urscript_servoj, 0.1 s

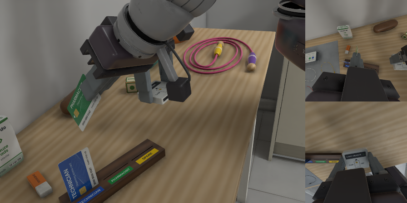R joints 14 11 42 102 6 27 37, 371 -255 95, -3 5 -100, -83 -56 -1, 70. L joints -33 25 31 85 -62 -11 29, 516 -153 181, 48 -51 -71, -86 -43 -27, 0. Torso joints 802. Camera 562 265 392, -28 -81 -51, -93 37 -8
servoj([0.2385, 0.1968, 0.7273, 1.7787, 0.0977, 0.4792, 0.6516]) # right
rq_move(66) # right
servoj([-0.5776, 0.4312, 0.5468, 1.4863, -1.0780, -0.1901, 0.5018]) # left
rq_move(255) # left
set_torso([0.802])

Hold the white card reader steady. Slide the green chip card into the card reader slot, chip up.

servoj([0.2391, 0.2107, 0.7010, 1.7536, 0.1247, 0.5271, 0.7172]) # right
rq_move(94) # right
servoj([-0.4814, 0.3633, 0.6543, 1.5335, -1.1759, -0.4439, 0.2972]) # left
